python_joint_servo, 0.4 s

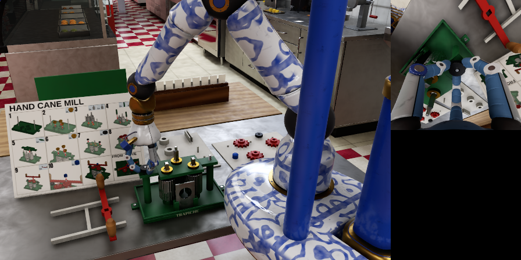R joints -54 31 -19 113 17 38 22, 395 268 134, 0 2 -100, 100 3 1, 24, tips 0 -18 145, 20 9 146, -16 11 145. Torso joints 582. Base. Camera -417 630 689, 75 -49 -44, -55 -83 -1
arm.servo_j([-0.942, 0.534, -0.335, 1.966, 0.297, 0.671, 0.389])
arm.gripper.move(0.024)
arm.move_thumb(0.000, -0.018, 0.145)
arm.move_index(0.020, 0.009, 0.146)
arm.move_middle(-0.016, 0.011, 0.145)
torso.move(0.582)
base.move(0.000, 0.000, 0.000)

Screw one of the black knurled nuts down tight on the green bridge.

arm.servo_j([-1.068, 0.557, -0.479, 1.967, 0.403, 0.685, 0.911])
arm.gripper.move(0.009)
arm.move_thumb(0.000, 0.002, 0.134)
arm.move_index(-0.013, -0.004, 0.125)
arm.move_middle(0.009, -0.005, 0.127)
